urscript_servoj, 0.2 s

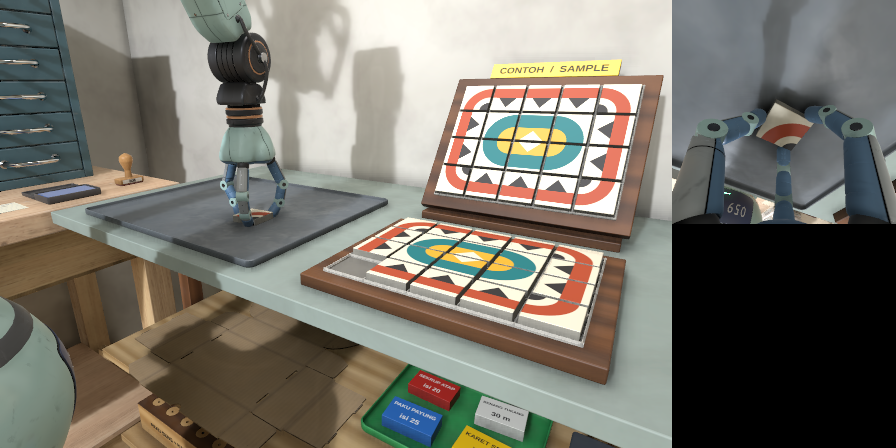R joints -5 27 114 -1 32 94, 432 42 20, 1 0 -100, 4 -100 0, 52, tips 0 -31 148, 31 17 147, -31 17 147. Torso joints 288. Base. Camera -68 -480 229, 78 54 -31, 56 -83 -1
servoj([-0.0949, 0.4690, 1.9950, -0.0256, 0.5507, 1.6422])
rq_move(161)
set_thumb([0.000, -0.031, 0.148])
set_index([0.031, 0.017, 0.147])
set_middle([-0.031, 0.017, 0.147])
set_torso([0.288])
set_base([0.000, 0.000, 0.0000])

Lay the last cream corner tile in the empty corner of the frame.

servoj([-0.0939, 0.4720, 1.9967, -0.0231, 0.5452, 1.6393])
rq_move(192)
set_thumb([0.000, -0.019, 0.142])
set_index([0.012, 0.007, 0.139])
set_middle([-0.012, 0.007, 0.139])
set_base([0.000, 0.000, -0.0001])
